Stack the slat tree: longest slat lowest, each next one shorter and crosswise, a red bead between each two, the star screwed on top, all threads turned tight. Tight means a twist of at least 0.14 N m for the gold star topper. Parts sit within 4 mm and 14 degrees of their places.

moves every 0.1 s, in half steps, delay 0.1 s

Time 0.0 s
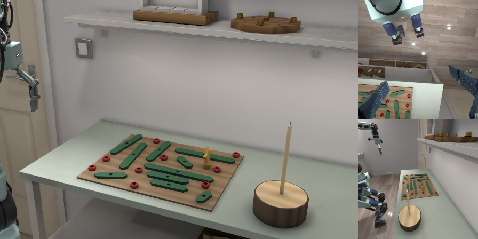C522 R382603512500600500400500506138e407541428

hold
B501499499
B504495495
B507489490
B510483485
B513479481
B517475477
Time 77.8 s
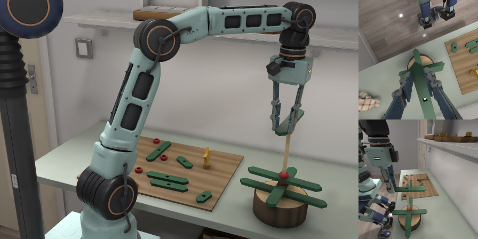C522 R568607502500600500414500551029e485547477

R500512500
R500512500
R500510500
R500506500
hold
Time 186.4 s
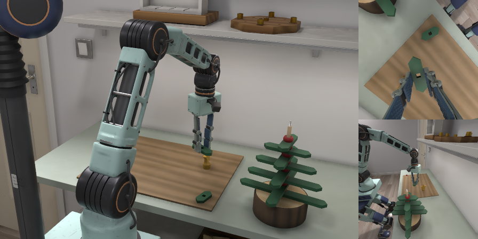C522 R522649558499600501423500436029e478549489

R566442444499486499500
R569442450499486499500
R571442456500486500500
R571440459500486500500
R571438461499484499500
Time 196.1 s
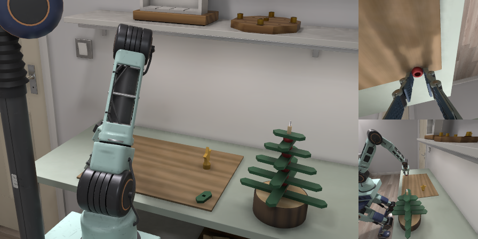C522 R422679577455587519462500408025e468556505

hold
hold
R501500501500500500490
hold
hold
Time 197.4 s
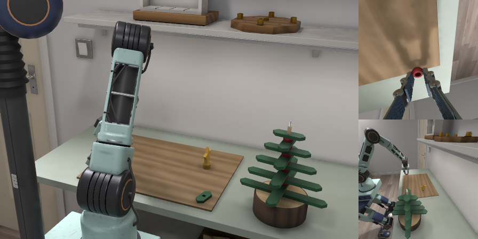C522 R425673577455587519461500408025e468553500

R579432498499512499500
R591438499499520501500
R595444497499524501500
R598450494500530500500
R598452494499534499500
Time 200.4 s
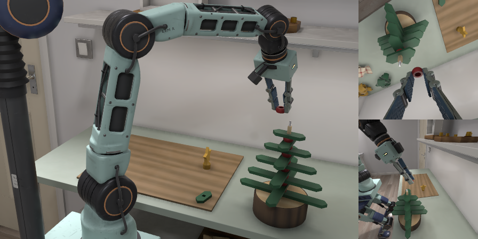C522 R573601521529588539420500560025e472541462

R515514472
R504512490
R500504497499502499500
hold
hold
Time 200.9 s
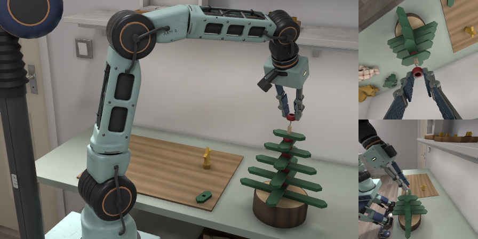C522 R576603515530588538421500561025e472541462

hold
hold
R499506501
R500516500
R500522500
R500524500
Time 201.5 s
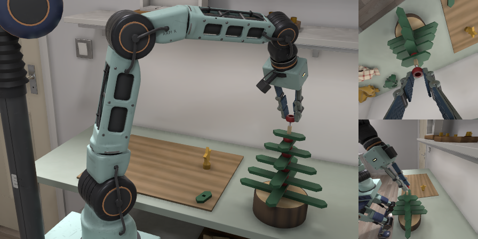C522 R576605516530588538421500561025e472541462

R500528500
R500530500
R500530500
R500522500
R500512500
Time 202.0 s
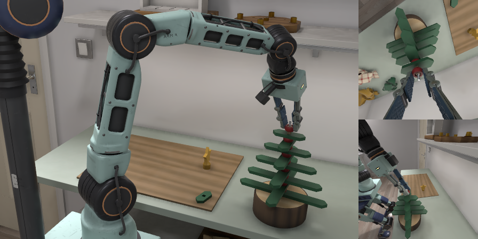C522 R576613516530588538421500561025e473541462

hold
hold
R500500500500500500519
hold
hold
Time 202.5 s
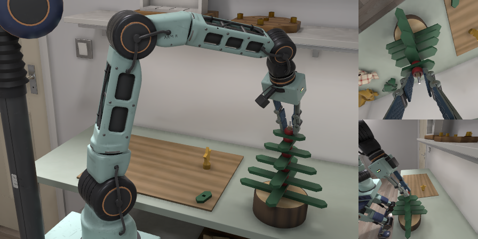C522 R576614516530588538421500561030e473541462

hold
hold
hold
R494496494
R489488486
R475482477497500503500
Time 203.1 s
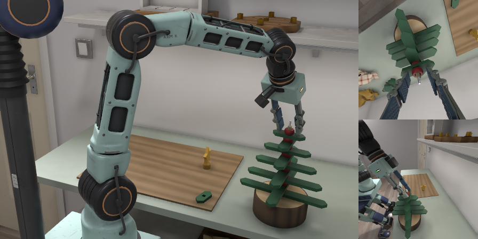C522 R575613514530587538421500561044e471541461

R461484471494500506500
R447500482490500507500
R436524503486500511500
R429548524481500515500
R430564537476500518500
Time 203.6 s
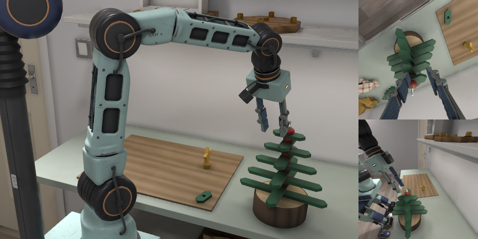C522 R560616513522593529421500561044e465540458

R429570541474502519500
R429576544474502519500
R430576543477500519500
R434576541479500518500
R436578537481502515500
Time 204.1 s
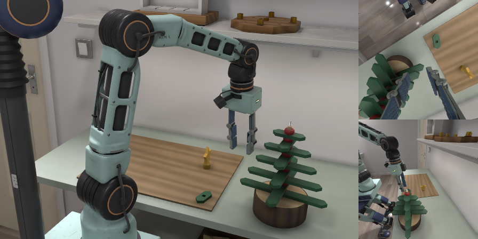C522 R541636525505600506422500562044e472542468

R436580534487500510500
R434584530494500506500
R437586525499500504500
R446588519
R457588511
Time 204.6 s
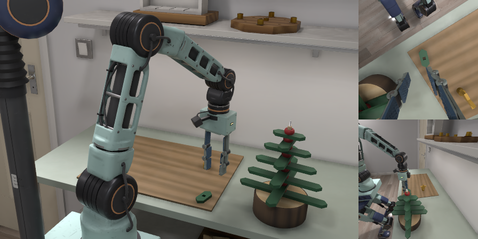C522 R525660532500600499422500563044e475544477

R469576505
R483554503
R494528500
R499510499
hold
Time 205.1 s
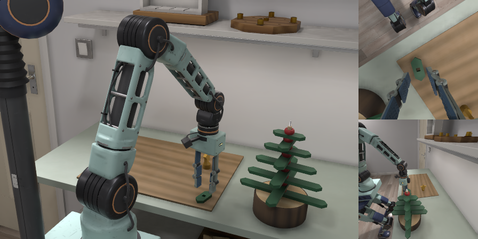C522 R520672533500600500422500562044e477546481

R500500500
hold
R500506500
R496518499
R494530497
R497536500
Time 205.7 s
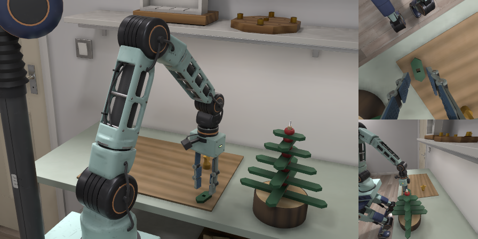C522 R520675533500600500422500562044e478547483

R500530500
R500516500
hold
hold
R500500500500500500476
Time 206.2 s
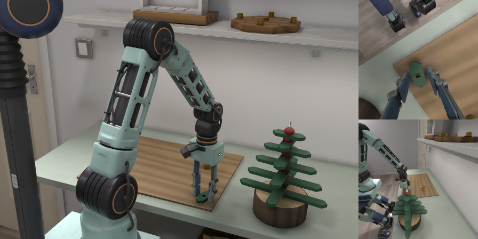C522 R520680533500600500422500562044e480548485

hold
hold
hold
hold
hold
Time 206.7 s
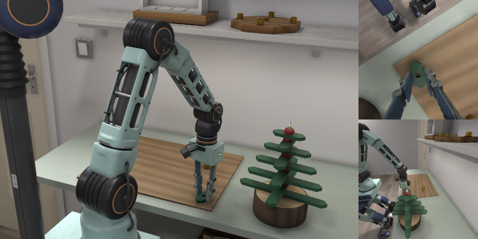C522 R520680533500600500422500562029e480548485

hold
hold
R500486500
R501468499
R509438497
R516416496
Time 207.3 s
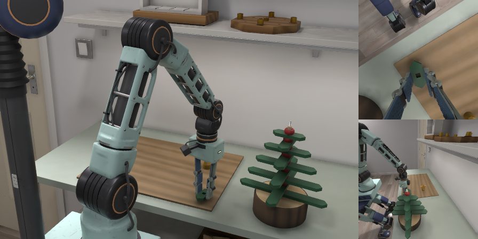C522 R520675532500600500422500562029e477546481

R523404495500498500500
R531400492500496500500
R540402489499496501500
R545404489497496500500
R551406489499494499500
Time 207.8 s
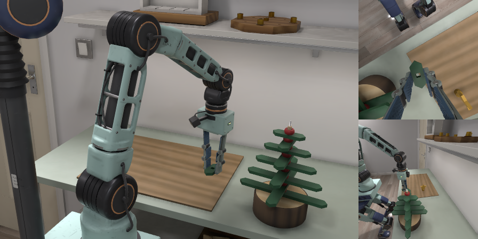C522 R528649530500600501420499560029e472543472

R554408487500494500500
R558410485499494501500
R561414485499494501500
R565416484500496500500
R568418481500496500500
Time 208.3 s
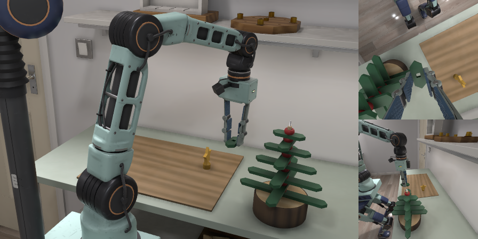C522 R543624527499600500417499556029e476544472

R572424480499494499500
R578428480499494499500
R582436479500496500500
R585448476500496500500
R582468476
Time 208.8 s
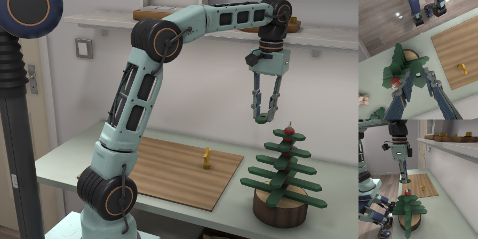C522 R561605521500600500415500553029e487548477

R574490478
R550512485
R526522492
R509516497
R503504500
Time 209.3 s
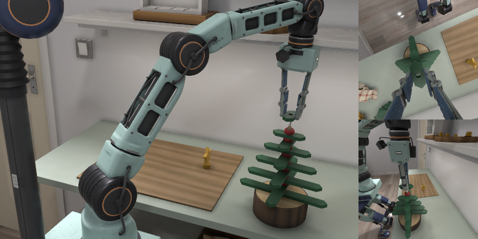C522 R577603517499600500414499552029e500555481

hold
hold
R500508500500498500500
R500518500
R500524500
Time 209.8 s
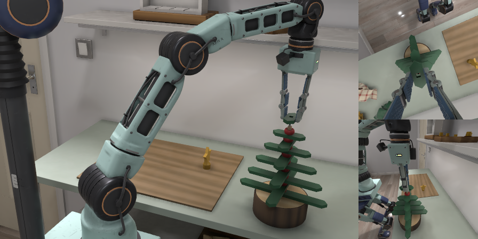C522 R577606517500600500414500551029e499555481

R500526500
R500524500
R500520500
R500510500
hold
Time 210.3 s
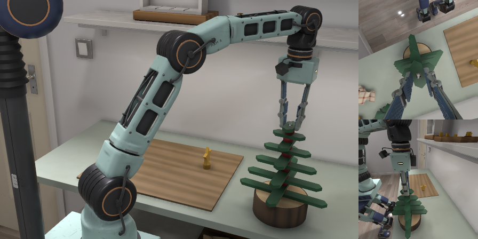C522 R577611517500600500414500551029e498554480

R500500500
hold
R500500500500500500515
hold
hold
hold
